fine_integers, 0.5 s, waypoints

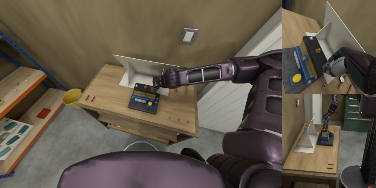R 456 -89 197, -1 0 -100, 96 27 -1, 4, tips 14 29 104, 14 54 105, 6 38 53, -8 35 48, -18 35 43. Base. Head 0 57. Camera 120 -3 653, 54 0 -84, 0 -100 0
45599,-8869,19708,-19010,-24963,88,441,1372,2908,10435,1357,5417,10516,574,3800,5271,-837,3548,4774,-1836,3489,4304,0,0,0,6,9974

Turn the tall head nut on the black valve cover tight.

45770,-8696,19640,-29817,-9861,70,0,1487,4055,10066,1491,4330,10147,576,3803,5263,-840,3605,4718,-1809,3492,4294,3,3,-1,-9,9967
